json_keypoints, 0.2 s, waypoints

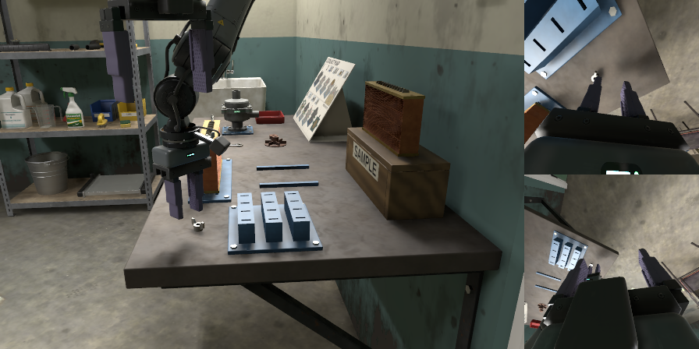R 463 2 315, 0 0 -100, 0 -100 0, 94. L 279 129 64, 0 0 -100, 9 -100 0, 36. Base. Camera 903 -254 374, -69 64 -33, 68 73 -2
{"right": {"points": [463.2, 1.6, 434.6, 463.2, 58.6, 314.6, 463.2, -55.4, 314.6]}, "left": {"points": [278.7, 128.8, 183.6, 281.1, 100.8, 63.6, 276.2, 156.6, 63.5]}, "base": [0.0, 0.0, 0.000]}

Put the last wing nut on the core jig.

{"right": {"points": [463.1, 1.5, 434.3, 463.1, 58.5, 314.3, 463.1, -55.5, 314.3]}, "left": {"points": [275.2, 136.7, 178.6, 277.4, 110.1, 58.6, 272.8, 163.0, 58.6]}, "base": [0.1, 0.2, -0.001]}
